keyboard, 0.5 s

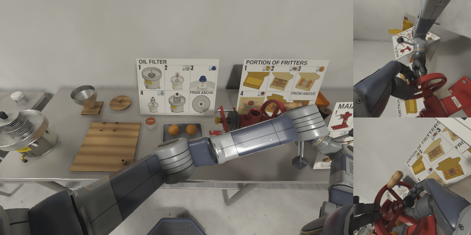R 426 491 390, -99 -1 16, 16 -3 99, 28, tips 15 23 125, 24 67 126, 6 66 125, -9 41 65, -21 39 59. L 390 422 330, 1 73 68, -100 0 1, 12, tips 16 -33 124, 24 -60 125, 7 -60 124, -10 -43 56, -22 -42 51. Base. Head 0 50. Camera 1478, 0 77 64, 100 0 0

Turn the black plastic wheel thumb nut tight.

R> r1 s1 k21 x18 thumb 3 27 -11 index -1 -16 -5 middle 0 -15 -5 ring -1 0 -5 little 1 0 -4 L> x12
